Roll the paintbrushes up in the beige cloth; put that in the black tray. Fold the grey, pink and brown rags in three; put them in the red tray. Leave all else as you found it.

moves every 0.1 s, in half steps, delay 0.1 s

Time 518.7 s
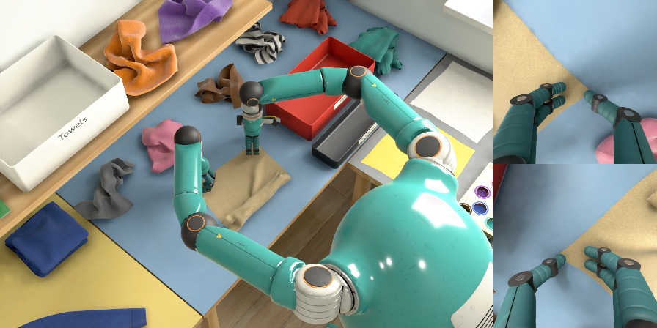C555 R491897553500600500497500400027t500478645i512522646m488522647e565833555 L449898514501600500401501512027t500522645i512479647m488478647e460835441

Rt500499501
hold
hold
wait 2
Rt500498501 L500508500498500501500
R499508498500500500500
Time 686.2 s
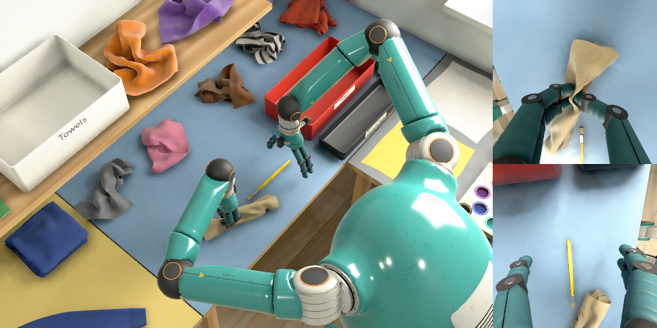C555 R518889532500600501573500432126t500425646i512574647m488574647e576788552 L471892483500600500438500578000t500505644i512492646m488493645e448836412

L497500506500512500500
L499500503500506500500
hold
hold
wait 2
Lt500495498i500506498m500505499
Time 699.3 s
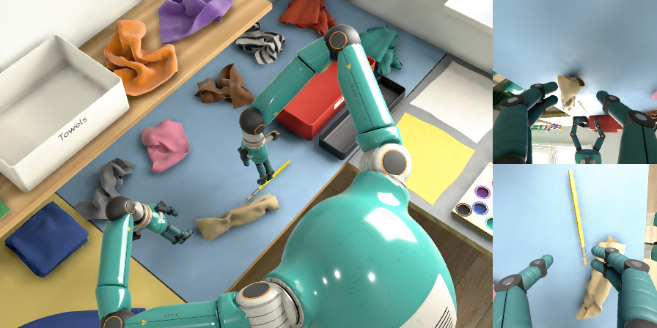C555 R494882516500600500562500422054t500461646i512532647m488532647e550784544 L442881472550583525454500589054t500539646i512468647m488467647e416839384

R506494485500506500500t500504499i500494499m500495499 L529492507493500515500t500498500i500501500m500502500
R507498483500506500500t500501500i500499500m500499500 L530496509493500515500t500497500i500502500m500502500
R506500481500506500500t500506499i500498499m500498499 L531500511492500514500t500491499i500505499m500505499
R504502482500506500500t500503500i500503500m500502500 L530502513493500513500t500499500i500501500m500500499
R504502482500504500500 L529502511493500513500t500499500i500498500m500498500
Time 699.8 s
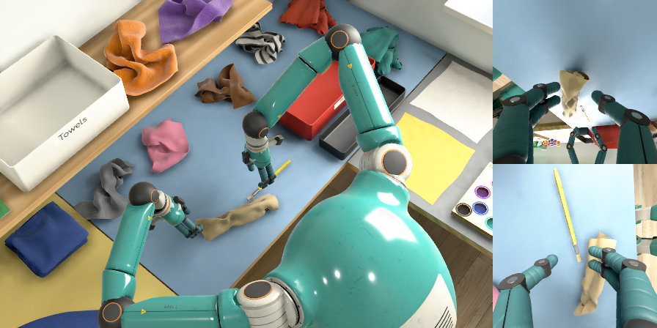C555 R495881511500600500557500418043t500468645i512528646m488528646e549783544 L450880475536591519454500589041t500531645i512472646m488473646e416836391

R503502480500504500500 L531502511492500514500
R503502480500506500500 L531500511493500515500
R504502482500506500500 L531502511494502515500
R506500481500504500500 L532502512493500513500
R506500481500504500500 L532502512492500514500
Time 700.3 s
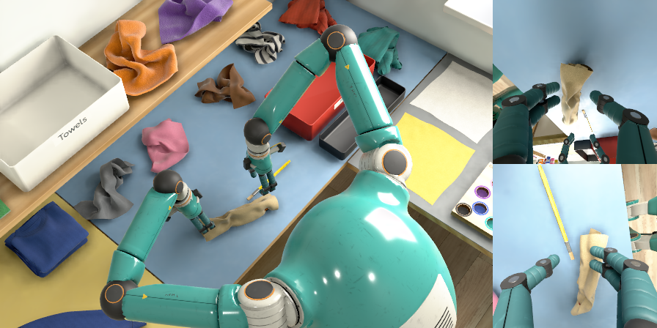C555 R496882506500600500554501416045t500468645i512530646m488530646e546782542 L457881477525596513455500589044t500531645i512470646m488470646e417834402

R504502482500506500500 L529502511492500514500
R504502482500506500500 L529502511494500515500
R504502482500504500500 L531502511494500515500
R504500482500504500500 L531502511493500513500
R504502482499506498500 L531502511493500513500
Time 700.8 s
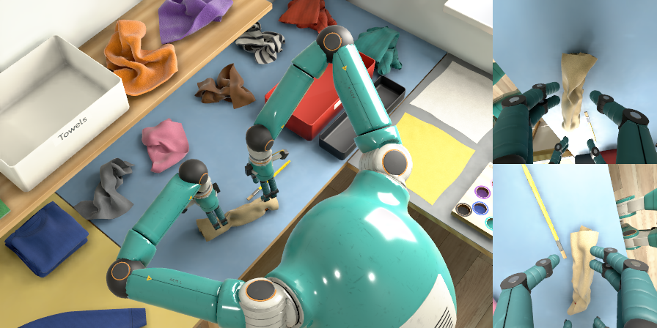C555 R497882501500600501550501413045t500468645i512530646m488530646e544781540 L465881480512599506455500589044t500531645i512470646m488470646e420832414

R504502482499506498500 L529502511493500513500
R504504482498504501500 L528506510493500513500
R504510486498504501500 L523510508494500510500
R504518491e485500493 L516516505495500507500
R500524496e479506491 L506522503
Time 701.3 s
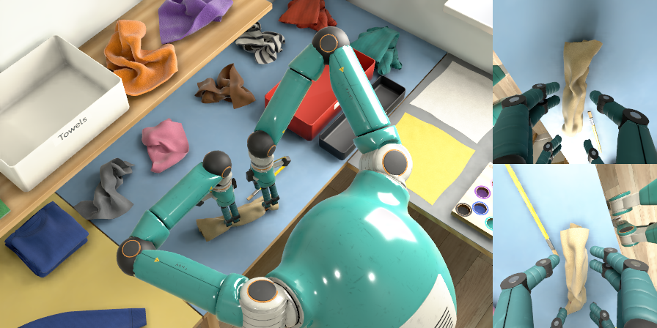C555 R498884497500600500546500411045t500468645i512530646m488530646e540781539 L472883482501600500455500589044t500531645i512470646m488470646e425831425

R499528498e483512498 L501526502
R500530500e485518501 L500530500
R500530500 L500528500
R500524500 L500524500
R500516500 L500516500
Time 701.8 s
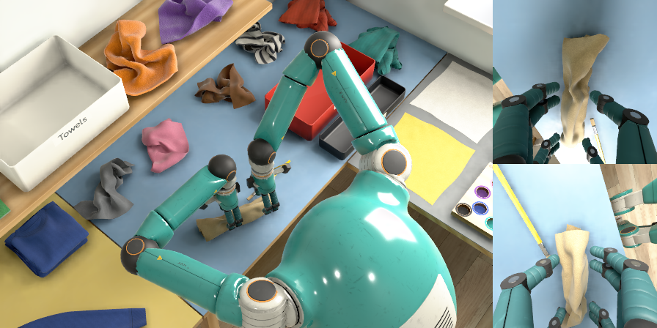C555 R498891496500600500546499411045t500468645i512531646m488530646e536785539 L472890483500600500455500589044t500531645i512470646m488470646e425835425

R500508500 L500508500
hold
R500500500
hold
Rt500503500i500497500m500498500 Lt500498500i500502500m500502500
Ri500498500 Lt500497500
Lt500498500i500502500
Rt500503500i500499500m500498500 Lt500497500i500502500m500502500
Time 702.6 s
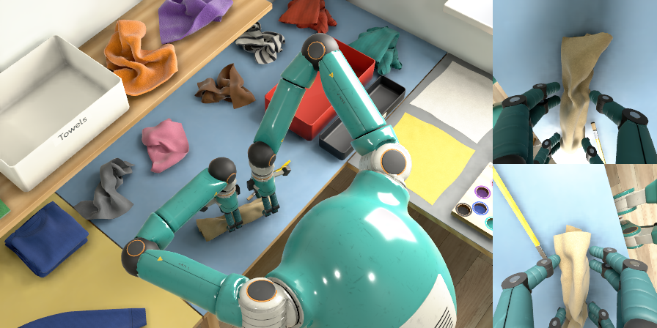C555 R498893496500600499546499411041t500471645i512529646m488528646e535786539 L472892483500600500455500589041t500529645i512471646m488471646e425836425

Ri500498500m500498500 Li500503500m500503500
Ri500499500m500499500 Lt500497500i500501500m500502500
Rt500505499i500496500m500496500 Lt500494498i500504499m500504499
Rt500501500i500500501m500500501 Lt500499500i500501500m500501500
Rt500504499i500497500m500498500 L502500499t500496500i500503500m500503500
Rt500507499i500495499m500495499 Lt500502501i500499501m500499501
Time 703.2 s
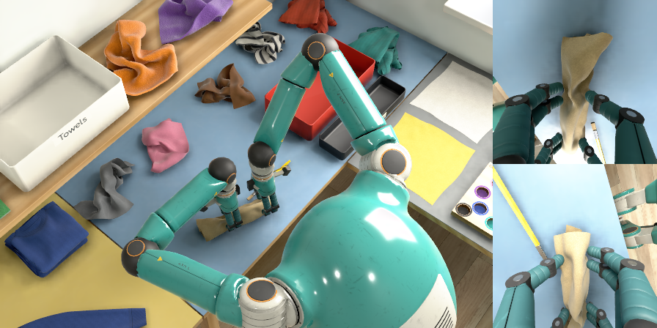C555 R498893496500600500546499411034t500475645i512526647m488526647e535786539 L473892483500600500455500589032t500524645i512475646m488475646e425836425

Rt500508498i500493498m500493498 Lt500497500i500502500m500502500
Rt500507499i500494499m500494499 Lt500501500i500502500
Rt500505499i500495499m500495499 Lt500497500i500502500
R502500499t500504500i500496500m500496500 Lt500498500i500502500m500503500
Ri500497500m500497500 Li500501500m500501500
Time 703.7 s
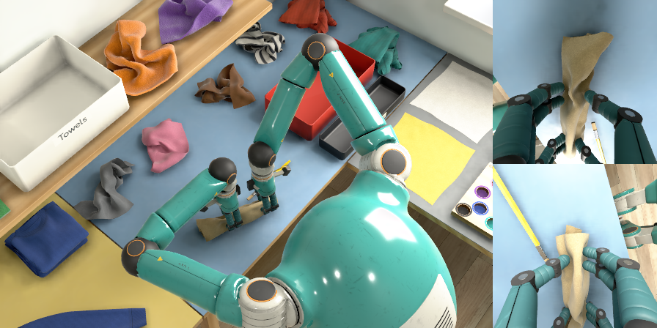C555 R498893496500600499546499411016t500485643i512518645m488517645e536786539 L473892483500600500455500589028t500522645i512477646m488477646e425836425

Lt500495499i500504499m500504499
Rt500502500i500498500m500498500 Lt500498500i500504500m500504500
hold
Rt500501500 Lt500499500i500500501m500500501
Rt500499501i500500501m500500501 Lt500495499i500502499m500502499
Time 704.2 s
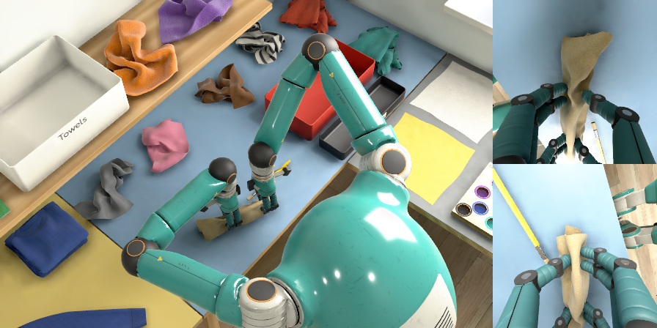C555 R498893496500600500546499411011t500487643i512515645m488515645e536786539 L473892483500600500455500589021t500519645i512480646m488481646e425836425

Rt500500501i500499501m500499501 Lt500499500i500501500m500501500
Rt500504499i500497499m500496499 Lt500497499i500503499m500504499
Ri500495499m500495499 Lt500502501i500499501m500499501
Rt500503499i500497499m500497499 Lt500498500i500501500m500501500
Rt500500501i500499500 Lt500500501i500502501m500501501
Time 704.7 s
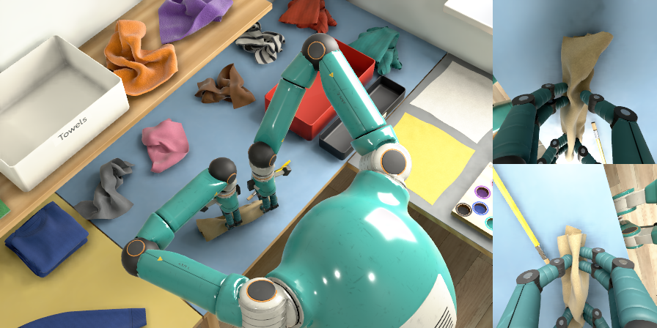C555 R498893496500600500546500411004t500490643i512512645m488511645e536786539 L473892483500600500455500589018t500517645i512481646m488482646e425836425

Rt500498501i500501501m500501501 Lt500499500i500501500m500502500
Rt500498501 Lt500496499i500504499m500504499
Rt500498501i500501501 Lt500499500i500501500m500501500
Rt500500501 Lt500499500i500503500m500503500
Rt500503499i500497499m500497499 Li500501500m500501500
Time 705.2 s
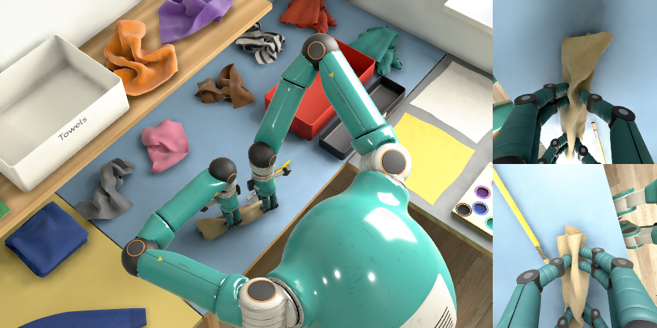C555 R498893496500600500546499411007t500489644i512513646m488513646e536786539 L473892483500600500455500589012t500515645i512484646m488485646e425836425

Rt500504499 L502500499t500496499i500503499m500504499
Rt500502499 Lt500492497i500505498m500506498
Ri500499500m500499500 Li500505498
Lt500495498i500504499
Rt500504499i500497499m500497499 Lm500502499
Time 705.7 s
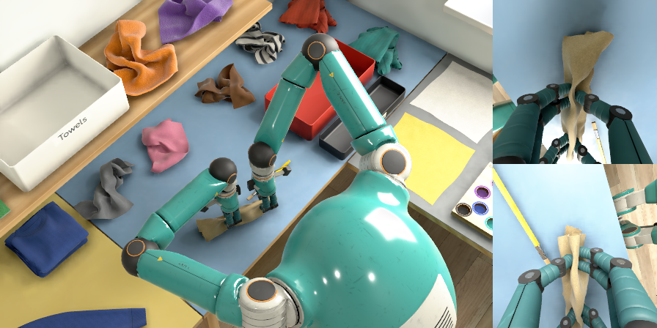C555 R498893496500600500546499411003t500491643i512511645m488511645e536786539 L473892482500600500455500589000t500508642i512490644m488491645e425836425

Ri500496499m500496499 Lt500498500i500502500m500502500
R502500499 Li500502500
Rt500503499i500496499m500496499 Lt500498500m500502500
Rt500504499 Lt500497499i500502499m500503499
Li500503499
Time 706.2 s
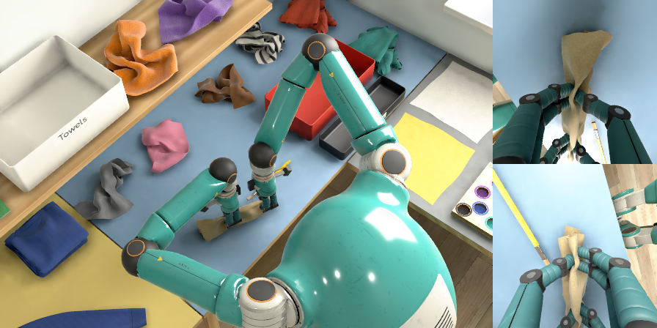C555 R499893496500600499546499411000t500493643i512509645m488508645e536786539 L473892482500600500455500589000t500507643i512491645m488492645e425836425

Ri500496499m500497499
Rm500496499 Lt500497499m500503499
Rt500504498
hold
Ri500496499
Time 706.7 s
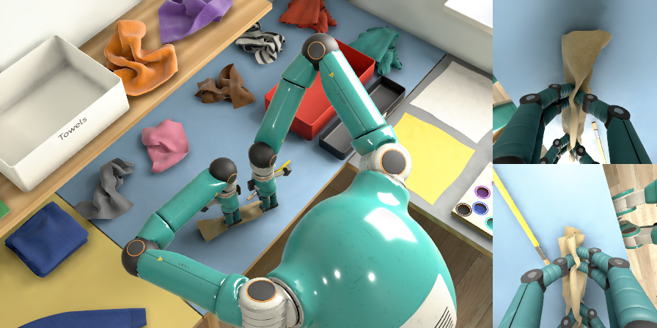C555 R499893496500600500546499411000t500494644i512509645m488508645e536786539 L473892482500600500455500589000t500507643i512492645m488492645e425836425

Lm500504499
hold
Rm500496499
Rt500505498 Lt500496499
R500498500 L499498498
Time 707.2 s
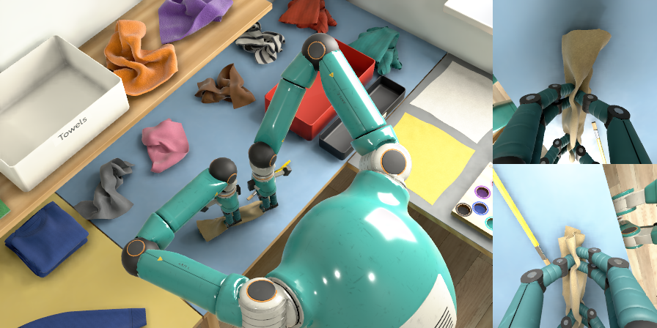C555 R499893496500600500546499411000t500494644i512509646m488508645e536786539 L473892482500600500455500589000t500507643i512492645m488492645e425836425

R497494499 L498494496500498500500
R496488497503498501500i500496498 L497490495i500503499
R494484497503496501500t500504499i500497499m500497499 L495486496500496500500
R493482495500496500500t500505498i500496498 L494482494501496502500t500496498
R493482495500496500500m500496499 L494482494501496502500i500504499m500504498
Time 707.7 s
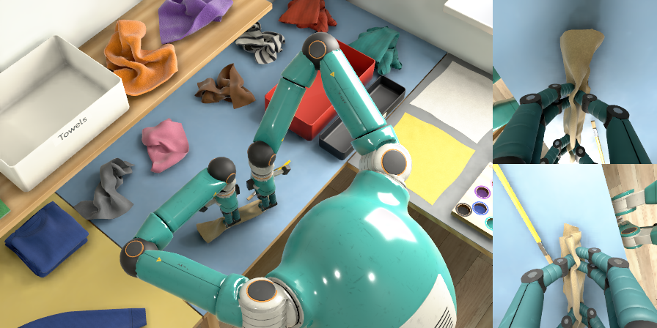C555 R497889495500600500548500412000t500494644i512509646m488508646e536784538 L472889481500600500452500588000t500506644i512491645m488492646e424834424

R494482494500496500500i500495498m500495498 L495484491500496500500
R493484495500496500500 L495486491499494498500
R490486494500494500500 L492488490500494500500
R487490493500492500500 L492492489500492500500
R486494492500492500500 L491496484500492500500
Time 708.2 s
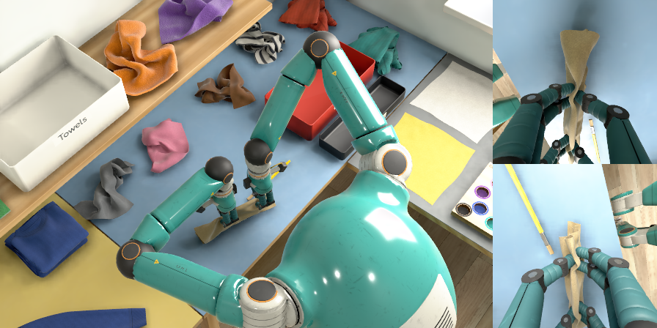C555 R495885494500600501553501415000t500494644i512509645m488507646e536782537 L470885478500600500447500585000t500506643i512492645m488492645e423832421

R485498490500490500500 L490498482500490500500
R484498491500490500500 L489498483500490500500
R484498491500490500500 L490498482500490500500
R484498491500490500500 L490498482500490500500
R484498491500490500500 L490498482500490500500
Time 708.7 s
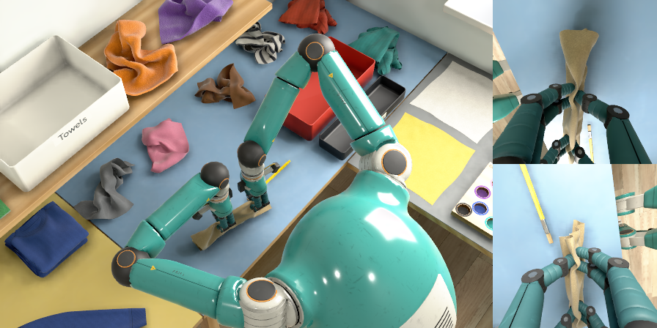C555 R491885491500600501560501420000t500494644i512509645m488507646e532783535 L468885474500600501440499580000t500506643i512492645m488492645e421832416

R484498491500490500500 L490498482500490500500
R484498491500490500500 L489498483500490500500
R485496490500490500500e486496487 L490498482499490498500
R483496489500490500500 L490498482500490500500
R483496489500490500500 L489498483500490500500
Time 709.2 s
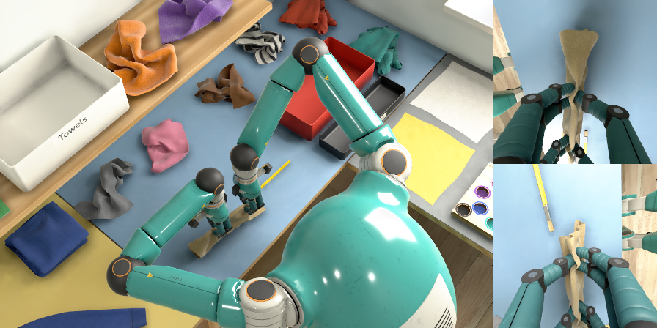C555 R486884489500600501567501426000t500494644i512509645m488507646e528783532 L465884469500600501433499574000t500506643i512492645m488492645e419831411

R484498491500490500500 L490500485500490500500
R484500495498492501500 L489500488500492500500
R486502499500494500500 L489500492500494500500m500504499
R484502504500494500500 L488502500500494500500
R484504509 L487504505
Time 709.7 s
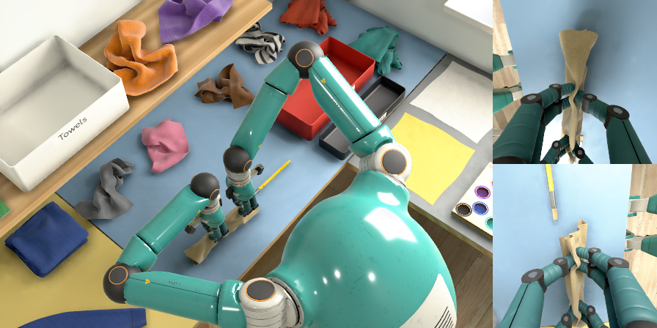C555 R482884488500600501572501431000t500494644i512509645m488507646e526784531 L462884467500600501427499569000t500506643i512492645m488492646e418831407

R483506511500498500500 L484506509500496500500
R483504511500498500500 L485504510e500494500
R482504510500496500500 L487504509500498500500
R483504511501496502500 L486504508500498500500
R485506510 L486506508500496500500
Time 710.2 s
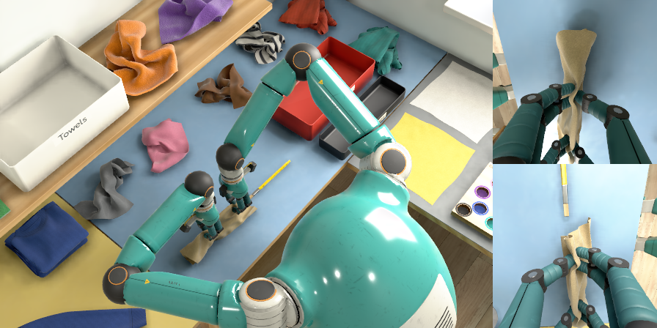C555 R477885491500600501574501433000t500494644i512509645m488507646e524787532 L458886469500600500426500567000t500507643i512492645m488492646e418831406

R485504510500498500500 L485504510
R485504510 L486504512
R483504511500498500500 L486504512
R484504513 L486504512
R484504513 L486504512
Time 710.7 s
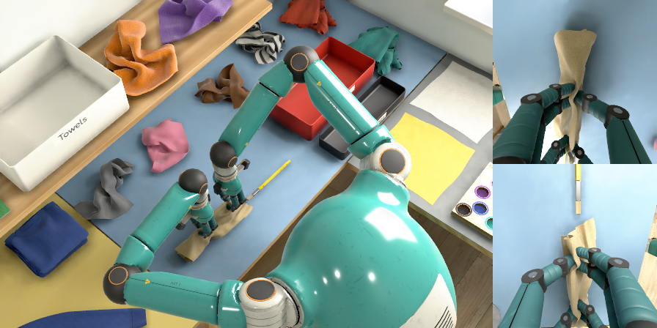C555 R473886494500600501575500434000t500494644i512509645m488507646e523789532 L454887472500600500425500566000t500507643i512492645m488492646e418831407

R486504512 L486504512
R484504513 L486504512
R484504513 L484504513
R484504513 L484504513
R486506512 L484504513
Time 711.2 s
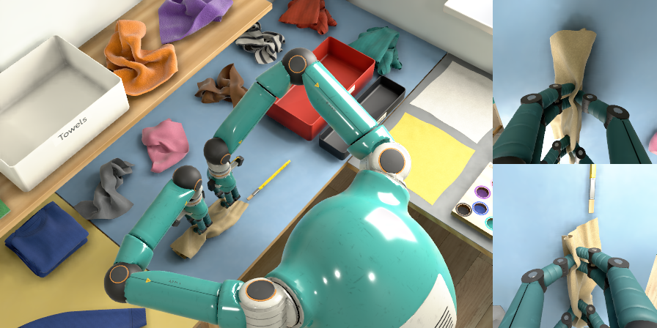C555 R469888498500600501575500434000t500494644i512509645m488507646e522792533 L450888475500600500425500566000t500507643i512492645m488492646e418832408

R486504512 L484504513
R484504513 L484504513
R484504513 L486504512
R490508510 L489506508
R494508506 L494508506
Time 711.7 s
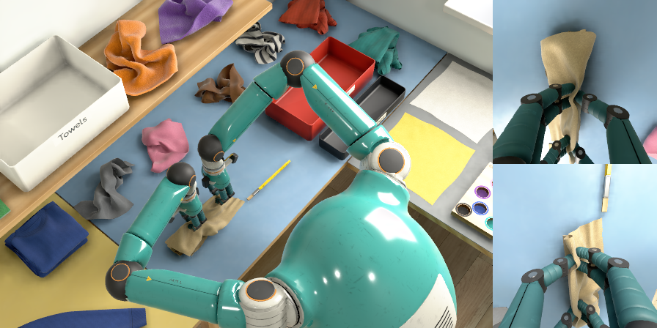C555 R465889501500600501575500434000t500494644i512509645m488507646e521794533 L446889479500600501425500566000t500507643i512492645m488492646e419832409

R500510500 L500510500
R506510494 L506510494
R510510490 L512510489
R514508488 L514508488
R512506489e500492496 L512506489
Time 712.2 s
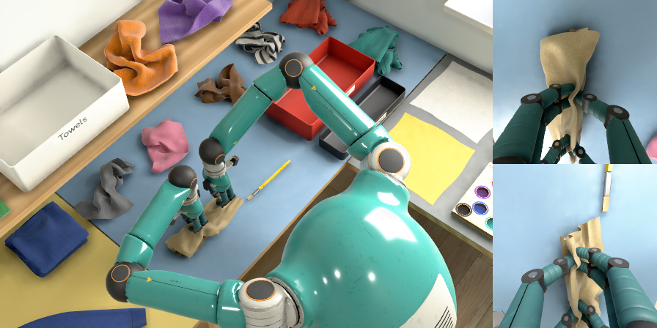C555 R467892499500600501575500434000t500494644i512509645m488507646e521795533 L448892477500600501425499566000t500507643i512492645m488492646e419834408

R510504492 L510506492
L504504495
R502500499
hold
hold
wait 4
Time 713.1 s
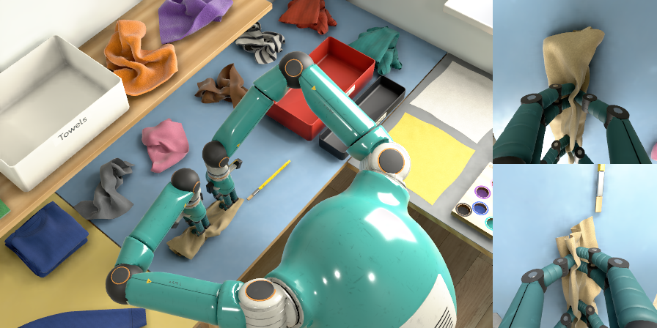C555 R468892498500600501575501434000t500494644i512509646m488507646e521794532 L449893476500600501425499566000t500507643i512492645m488492646e418835408

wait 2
Ri500495499 Li500503499
Rt500503499i500497499m500498499 Lt500498500i500502500m500503499
Rt500496500i500502500m500503500 Lt500504501i500497501m500497500
Rt500492501i500504501m500505501 Lt500507502i500495501m500495501
Rt500492501i500505501m500506501 Lt500508502i500495501m500494501
Rt500495501i500503501m500504501 Lm500496501
Rt500495500i500505500m500505500 Lt500506500i500495500m500495500
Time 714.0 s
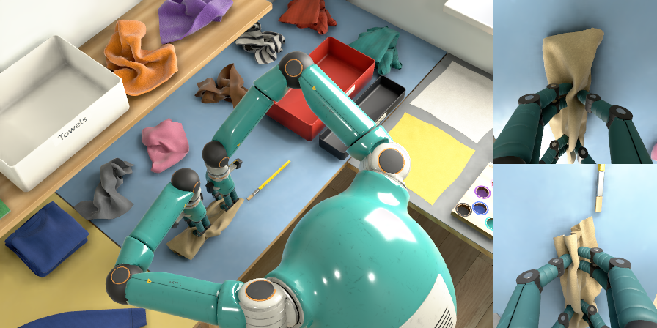C555 R468892498500600501575501434010t500486645i512512647m488513646e521794532 L449893476500600501425499566009t500514646i512488646m488487646e418835408

Rt500497500 Lt500503500i500496500
Rm500503500
hold
Rt500496500i500504500m500504500 Lt500504500i500496500m500496500
hold
hold
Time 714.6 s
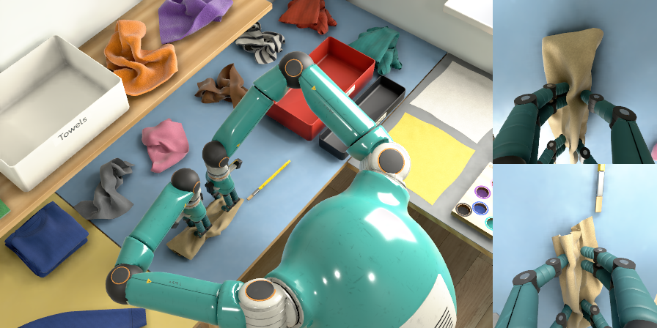C555 R468892498500600501575501434019t500481645i512518646m488518646e521794532 L449893476500600501425499566019t500519646i512482646m488482646e418835408

hold
Rt500496500i500504500m500504500 Lt500504500i500496500m500496500
hold
hold
Lt500501500
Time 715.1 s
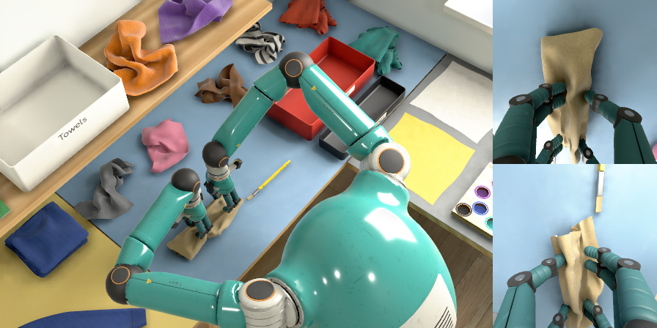C555 R468892498500600501575501434030t500476645i512523646m488523646e521794532 L449893476500600501425499566030t500524646i512477646m488477646e418835408

Rt500496500i500504500m500504500 Lt500503500i500496500m500496500
Lt500503500i500497500
hold
Ri500501500
Rt500498500i500502500m500502500 Lt500502500i500498500m500498500
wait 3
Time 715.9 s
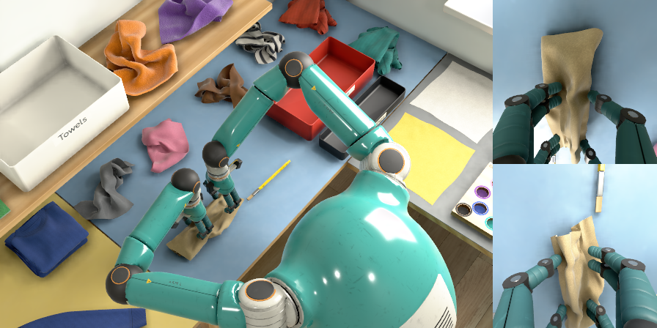C555 R468892498500600501575501434040t500471645i512528647m488528646e521794532 L449893476500600501425499566039t500529646i512472646m488472646e418835408

hold
R500498500m500501500 L500498500t500501500i500499500
R501492502 L501492497
R504484503t500499500i500502500m500502500 L501484497t500502500i500498500m500498500
R505474502498500501500 L498472496498498501500
R506468503t500498500i500502500 L496466493t500502500i500498500m500498500
R511468503m500501500 L498466488
